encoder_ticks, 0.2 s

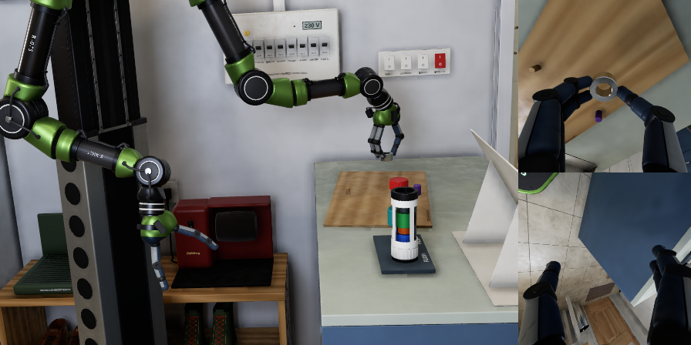R joints -25 -31 103 -17 -75 -21, 296 -145 878, 47 28 -83, 42 76 50, 126, tips 0 -75 146, 12 74 147, -12 74 147. L joints 46 16 78 -15 -56 -156, 448 631 992, 0 0 -100, 42 91 0, 33, tips 0 25 145, 12 -25 146, -12 -24 146. Torso joints 840. Base. Camera 1343 -1286 1500, -57 78 -26, 82 57 -5
1759,1697,3219,1853,1200,1805,126,0,-75,146,12,74,147,-12,74,147,2567,2228,2934,1874,1408,273,33,0,25,145,12,-25,146,-12,-24,146,840,0,0,2048

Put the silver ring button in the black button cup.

1760,1696,3219,1853,1200,1805,126,0,-75,146,12,74,147,-12,74,147,2477,2201,3017,1846,1333,322,18,0,18,143,12,-19,145,-12,-17,145,840,0,0,2048
